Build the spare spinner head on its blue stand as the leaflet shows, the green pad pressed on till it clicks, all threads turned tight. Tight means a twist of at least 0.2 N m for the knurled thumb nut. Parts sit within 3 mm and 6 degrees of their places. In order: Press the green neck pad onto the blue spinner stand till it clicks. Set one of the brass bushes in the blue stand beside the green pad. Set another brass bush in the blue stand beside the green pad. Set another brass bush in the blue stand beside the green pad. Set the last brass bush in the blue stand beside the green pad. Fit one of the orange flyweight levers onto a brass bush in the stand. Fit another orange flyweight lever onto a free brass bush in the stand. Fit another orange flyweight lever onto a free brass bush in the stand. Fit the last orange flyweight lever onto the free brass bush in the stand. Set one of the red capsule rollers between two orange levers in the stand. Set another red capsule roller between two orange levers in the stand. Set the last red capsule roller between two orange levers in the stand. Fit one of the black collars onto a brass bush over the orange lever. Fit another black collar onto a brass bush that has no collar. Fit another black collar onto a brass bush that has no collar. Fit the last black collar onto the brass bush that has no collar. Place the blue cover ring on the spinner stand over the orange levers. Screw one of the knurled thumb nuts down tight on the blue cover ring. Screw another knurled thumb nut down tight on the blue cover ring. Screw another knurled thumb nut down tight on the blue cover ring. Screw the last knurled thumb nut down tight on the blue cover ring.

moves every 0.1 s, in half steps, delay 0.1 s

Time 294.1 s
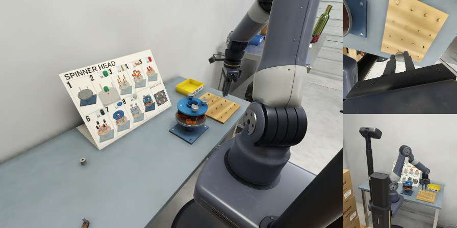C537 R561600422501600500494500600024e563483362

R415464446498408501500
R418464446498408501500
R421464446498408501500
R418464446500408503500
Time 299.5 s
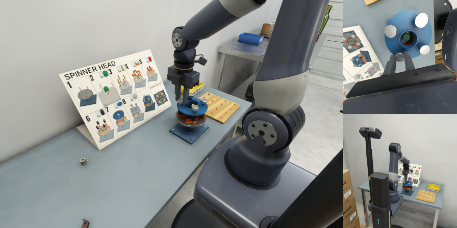C537 R512593391501600501560500420024e553479343

R502502499500610500500
R502500499500612500500
R502500499500610500500
R502498499502602499500
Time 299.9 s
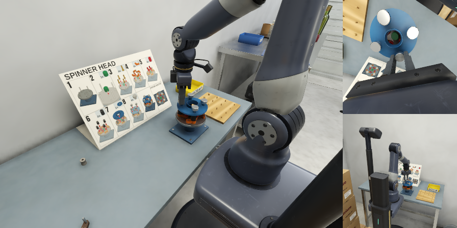C537 R512593391501600500482500402024e553479343

R502498499502564499500
R500498500500524500500
R500498500500504500500
hold
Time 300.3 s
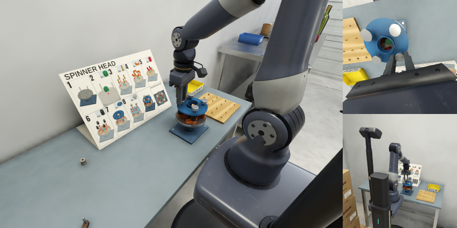C537 R512593391502600499446500416024e553479343

hold
R502496499
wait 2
R500498500500450500511
R500502500498400501500
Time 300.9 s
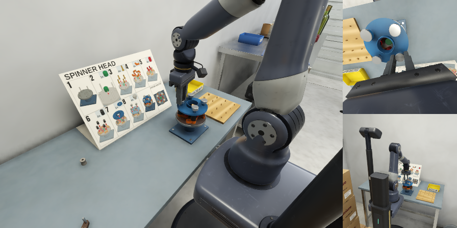C537 R512593391502600500459500409027e553479343

R500502500498384501500
R501502502498380501500
R500500500498382501500
R500500500498380501500
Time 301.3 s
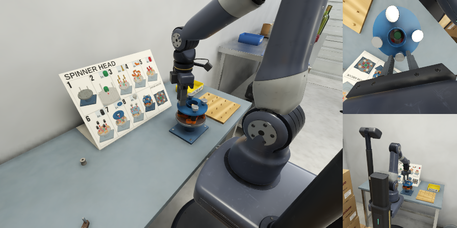C537 R511594391501600500544499410035e553479344

R500500500500380500500
R501498502500384500500
R502498499498380501500
R502500499498380501500
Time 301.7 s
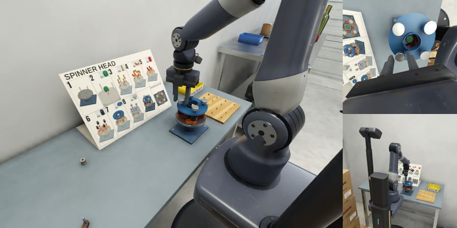C537 R511593391501600500597499477035e553479343

R501500502498380501500
R501498502500380500500
R502500499501382502500
R502500499501382502500
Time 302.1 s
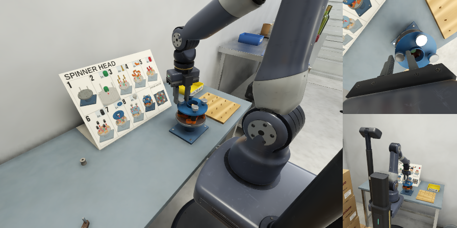C537 R511594391500600500578500562035e553479343

R501500502500382500500
R501500502499382498500
R502500499500380500500
R502498499500382500500
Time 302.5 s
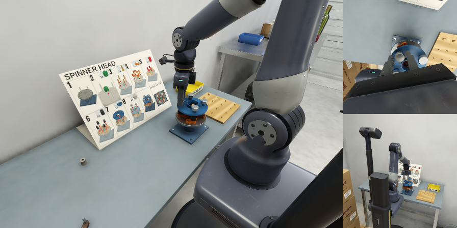C537 R511594391500600500501500600035e553479343

R500498500500382500500
R501500502500378500500
R501500502500382500500
R503500500500382500500
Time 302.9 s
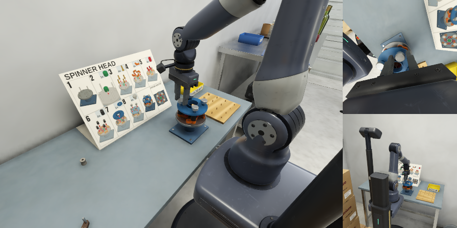C537 R512594391500600500424501565035e553479343

R500500500500380500500
R500500500500398500465
R500500500500478500500
R502500499500568500500
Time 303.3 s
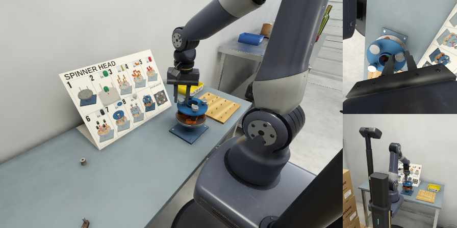C537 R512594391501600500401501511025e553479343

R502498499500610500500
R500498500500618500500
R500498500500618500500
R502498499500620500500
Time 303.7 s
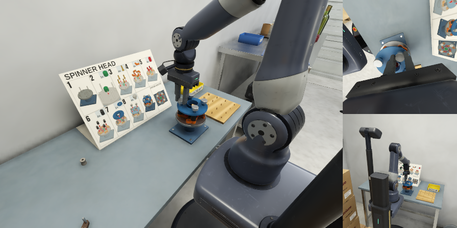C537 R511594391501600500442501582024e553479344

R502498499500620500500
R502498499500618500500
R500498500500620500500
R500498500500618500500
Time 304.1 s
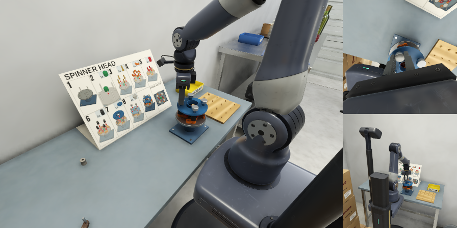C537 R511594391500600499526500596024e553479344

R500498500500622500500
R500498500500620500500
R500498500500620500500
R500500500502618499500
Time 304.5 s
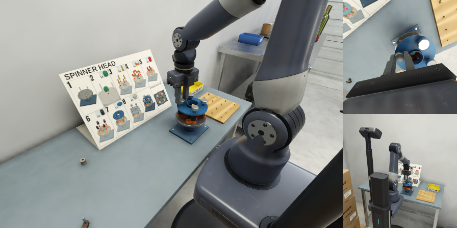C537 R511594391500600499592500540024e553479344

R500500500502620499500
R500500500500618500500
R500500500500618500500
R500500500500618500500
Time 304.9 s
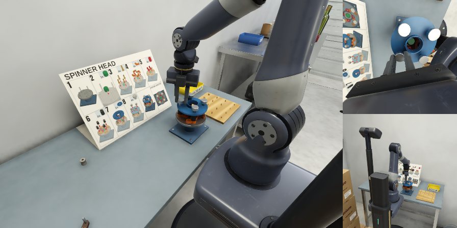C537 R511594391500600500588500453024e553479343

R500500500500618500500
R500500500500620500500
R500500500502620499500
R500500500502618499500
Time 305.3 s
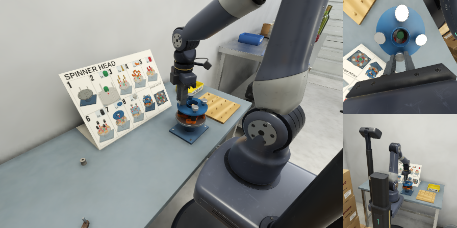C537 R511594391501600500520500402024e553479344

R500500500500618500500
R500500500500610500500
R500500500500572500500
R500500500501526502500
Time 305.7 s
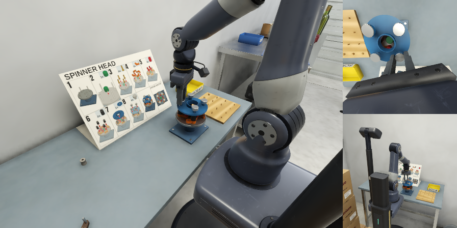C537 R511594391501600499449500414024e553479344

hold
R500500500500500500500
hold
hold
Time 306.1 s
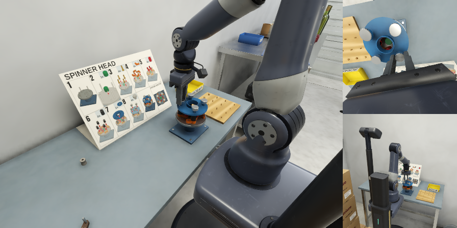C537 R511594391501600500447500415024e553479344

R500500500500450500511
R500500500500402500500
R500500500500382500500
R502500499498380501500
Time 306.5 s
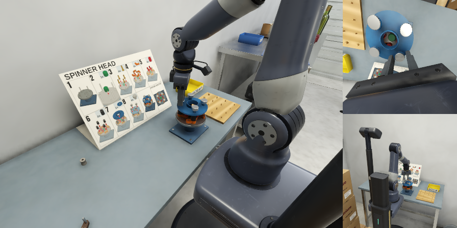C537 R511594391501600500503500400035e553479344

R503500500498382501500
R501498502500380500500
R500498500500380500500
R500498500498382501500
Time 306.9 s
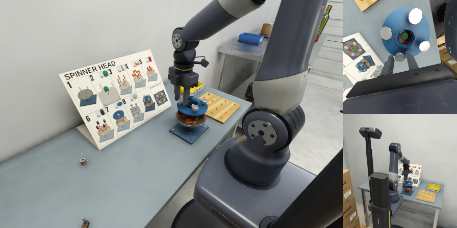C537 R511594391501600500579499439035e553479343

R500500500498382501500
R500500500500382500500
R502500499500382500500
R503498500500380500500
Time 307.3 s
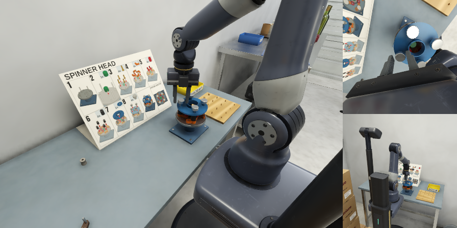C537 R511594391500600500597500524035e553479343

R503498500500382500500
R501500502500380500500
R500500500500380500500
R502500499500382500500
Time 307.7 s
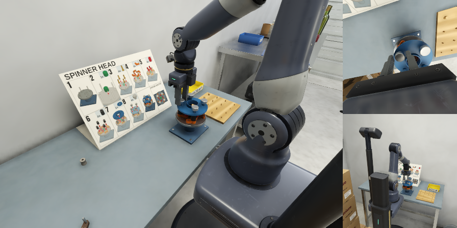C537 R511594391500600500543500590035e553479343

R502500499500382500500
R501500502500382500500
R501500502500380500500
R500498500500382500500
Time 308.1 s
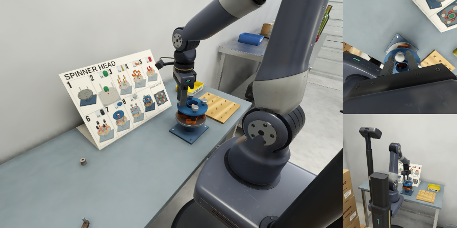C537 R511594391500600500457500590035e553479343

R502498499500382500500
R503500500500382500500
R501502502500382500500
R500500500500396500465
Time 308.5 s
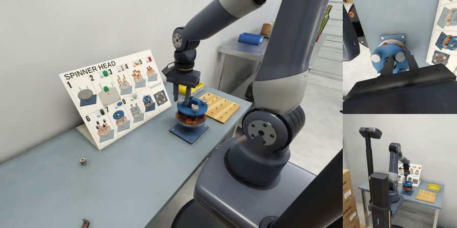C537 R512594391500600500403500524035e553479344

R500500500500474500500
R502498499500560500500
R501498502500604500500
R501498502500610500500
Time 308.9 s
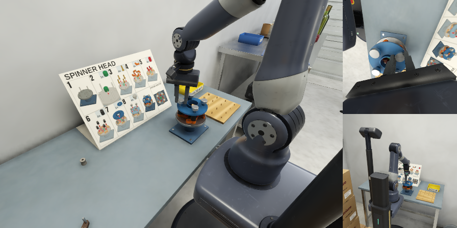C537 R511594391500600500410500544024e553479343

R500498500500610500500
R500498500500610500500
R500498500500610500500
R502498499500612500500
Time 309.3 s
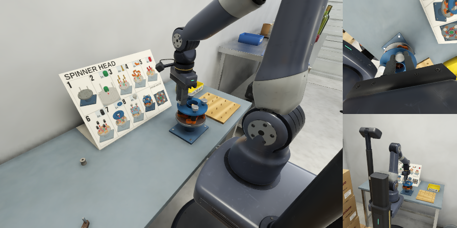C537 R511594391500600500471500596024e553479344

R502498499500612500500
R502498499500612500500
R500498500500610500500
R500498500500610500500
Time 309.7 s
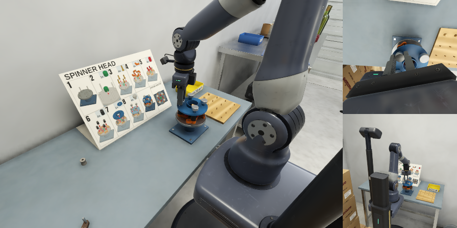C537 R511594391500600500552500586024e553479344

R500498500500608500500
R500498500500608500500
R500498500500608500500
R500498500500612500500
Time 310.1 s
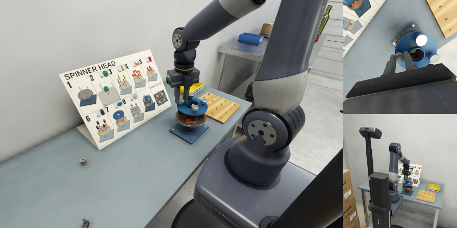C537 R511594391500600500598500521024e553479344

R500498500500610500500
R500500500500612500500
R500500500500608500500
R500500500500608497500
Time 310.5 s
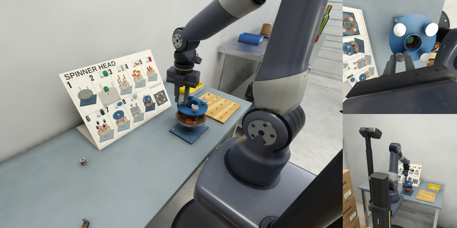C537 R512594391500600500582500443024e553479344

R500500500500610497500
R500500500500610500500
R500500500501612502500
R500500500501610502500
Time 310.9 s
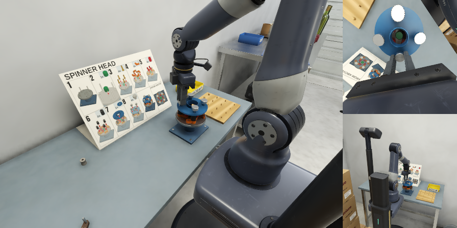C537 R512594391501600500514500401024e553479344

R500500500502610499500
R500500500502604499500
R500500500503562500500
R500500500503524500500
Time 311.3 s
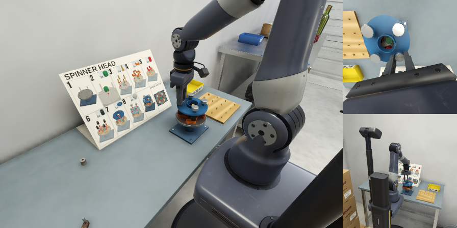C537 R512594391501600500448500414024e553479344

hold
R500500500500500500500
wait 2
R500500500500450500511
R500500500500400500500
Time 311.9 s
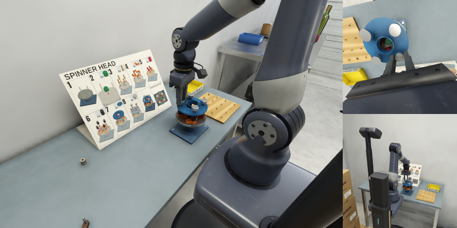C537 R512594391501600500451500413025e553479344

R500500500498384501500
R501500502498382501500
R501500502500380500500
R502498499500382500500
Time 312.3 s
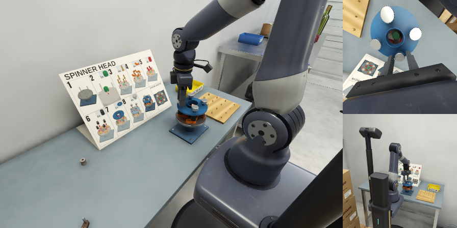C537 R511594391501600500534500406035e553479344

R502498499498380501500
R502498499498380501500
R500500500500382500500
R500500500500380500500
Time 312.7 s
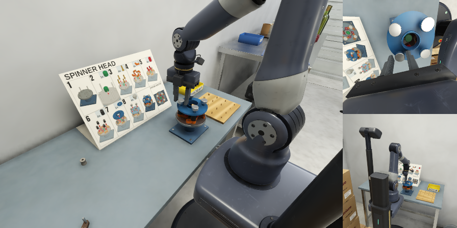C537 R511594391500600500594500467035e553479344

R501500502500380500500
R501498502500382500500
R502498499500380500500
R502500499500382500500
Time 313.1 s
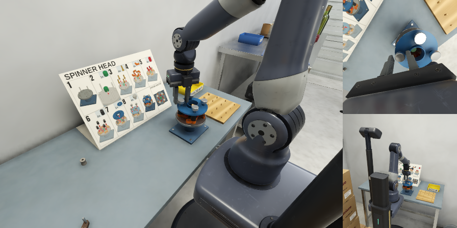C537 R511594391500600500585500553035e553479343

R502500499500382500500
R501500502500382500500
R501500502500380500500
R500500500500382500500
